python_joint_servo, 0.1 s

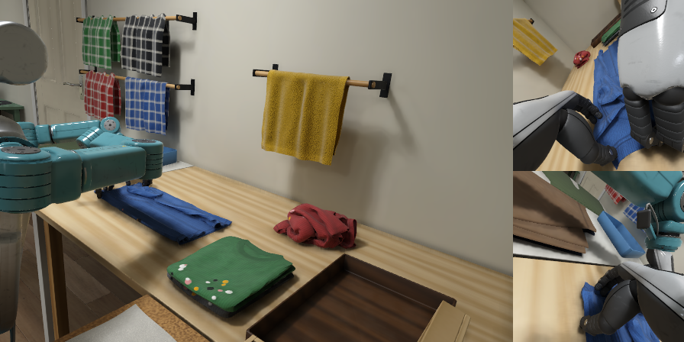R joints 104 -10 -92 81 -126 65 -122, 520 196 15, 0 0 -100, 76 65 0, 53, tips 16 13 124, 21 81 125, 4 80 125. L joints 88 42 -63 78 99 -67 -43, 641 184 18, 3 -6 -100, -32 94 -7, 56, tips 15 -11 124, 21 -82 126, 4 -82 126. Torso joints 116. Base. Camera -78 -877 462, 77 57 -28, 61 -79 8
right.servo_j([1.813, -0.168, -1.613, 1.417, -2.191, 1.142, -2.129])
right.gripper.move(0.053)
right.move_thumb(0.016, 0.013, 0.124)
right.move_index(0.021, 0.081, 0.125)
right.move_middle(0.004, 0.080, 0.125)
left.servo_j([1.532, 0.725, -1.107, 1.363, 1.724, -1.164, -0.758])
left.gripper.move(0.056)
left.move_thumb(0.015, -0.011, 0.124)
left.move_index(0.021, -0.082, 0.126)
left.move_middle(0.004, -0.082, 0.126)
torso.move(0.116)
base.move(0.000, 0.000, 0.000)

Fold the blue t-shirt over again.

right.servo_j([1.810, -0.170, -1.616, 1.413, -2.191, 1.140, -2.131])
right.gripper.move(0.050)
right.move_thumb(0.015, 0.015, 0.124)
right.move_index(0.021, 0.079, 0.125)
right.move_middle(0.004, 0.078, 0.125)
left.servo_j([1.529, 0.725, -1.108, 1.361, 1.725, -1.162, -0.762])
left.move_thumb(0.015, -0.012, 0.124)
left.move_index(0.021, -0.081, 0.126)
left.move_middle(0.005, -0.082, 0.126)
